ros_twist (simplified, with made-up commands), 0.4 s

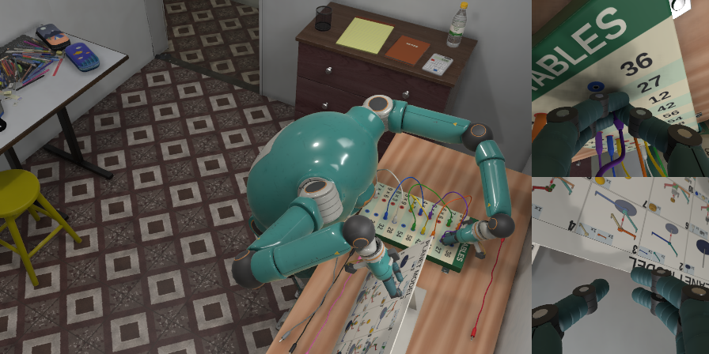R 368 -400 1080, 46 21 -86, -49 87 -5, 21, tips 0 -20 145, 12 18 146, -12 19 147. L 440 31 810, -54 17 -83, -55 -81 19, 0, tips 0 4 142, 12 0 144, -12 -12 146. Base. Camera 424 -1175 2193, -33 61 -72, 88 48 0

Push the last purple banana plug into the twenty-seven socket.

right_twist: {linear: {x: 0.000, y: 0.000, z: 0.000}, angular: {x: 0.00, y: 0.00, z: 0.00}}
right_gripper: {position: 0.021}
right_thumb: {thumb_x: 0.000, thumb_y: 0.000, thumb_z: 0.000}
right_index: {index_x: 0.000, index_y: 0.000, index_z: 0.000}
right_middle: {middle_x: 0.000, middle_y: 0.000, middle_z: 0.000}
left_twist: {linear: {x: 0.001, y: -0.002, z: 0.027}, angular: {x: 0.00, y: 0.00, z: 0.00}}
left_gripper: {position: 0.000}
left_thumb: {thumb_x: 0.000, thumb_y: 0.051, thumb_z: 0.025}
left_index: {index_x: 0.000, index_y: -0.037, index_z: 0.015}
left_middle: {middle_x: 0.000, middle_y: -0.057, middle_z: 0.023}
cmd_vel: {linear: {x: 0.000, y: 0.000}, angular: {z: 0.000}}
